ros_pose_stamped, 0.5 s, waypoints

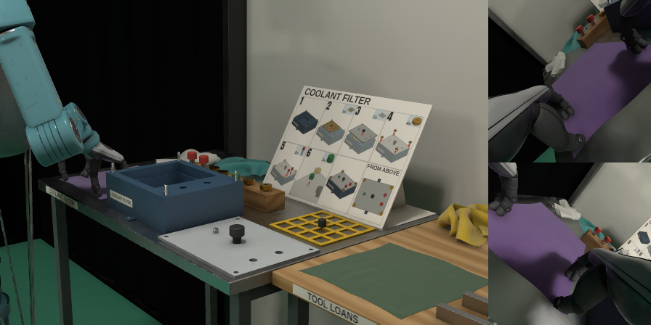R 334 -107 15, 0 0 -100, 100 -1 0, 42, tips 15 18 125, 21 75 126, 4 76 125. L 334 95 15, 1 0 -100, -100 1 -1, 42, tips 15 -18 125, 21 -75 126, 4 -75 125. Base. Camera -447 -1663 511, 60 76 -24, 79 -62 0
right_pose: {position: {x: 0.3336, y: -0.1066, z: 0.0153}, orientation: {x: 0.711, y: 0.703, z: -0.001, w: 0.000}}
right_gripper: {position: 0.0424}
right_thumb: {thumb_x: 0.0153, thumb_y: 0.0178, thumb_z: 0.1246}
right_index: {index_x: 0.0208, index_y: 0.0749, index_z: 0.1256}
right_middle: {middle_x: 0.0043, middle_y: 0.0755, middle_z: 0.1248}
left_pose: {position: {x: 0.3338, y: 0.0953, z: 0.0154}, orientation: {x: -0.704, y: 0.710, z: -0.003, w: 0.001}}
left_gripper: {position: 0.0424}
left_thumb: {thumb_x: 0.0154, thumb_y: -0.0176, thumb_z: 0.1247}
left_index: {index_x: 0.0209, index_y: -0.0753, index_z: 0.1256}
left_middle: {middle_x: 0.0044, middle_y: -0.0748, middle_z: 0.1252}
base: {forward: 0.0000, left: 0.0000, turn_left: 0.000}

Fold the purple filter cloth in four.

right_pose: {position: {x: 0.3331, y: -0.1068, z: 0.0133}, orientation: {x: 0.711, y: 0.703, z: -0.002, w: 0.000}}
right_gripper: {position: 0.0291}
right_thumb: {thumb_x: 0.0158, thumb_y: 0.0300, thumb_z: 0.1226}
right_index: {index_x: 0.0208, index_y: 0.0669, index_z: 0.1240}
right_middle: {middle_x: 0.0043, middle_y: 0.0725, middle_z: 0.1243}
left_pose: {position: {x: 0.3333, y: 0.0958, z: 0.0134}, orientation: {x: -0.704, y: 0.710, z: -0.002, w: 0.000}}
left_gripper: {position: 0.0268}
left_thumb: {thumb_x: 0.0157, thumb_y: -0.0315, thumb_z: 0.1226}
left_index: {index_x: 0.0209, index_y: -0.0662, index_z: 0.1241}
left_middle: {middle_x: 0.0044, middle_y: -0.0706, middle_z: 0.1246}
base: {forward: 0.0000, left: -0.0001, turn_left: 0.000}
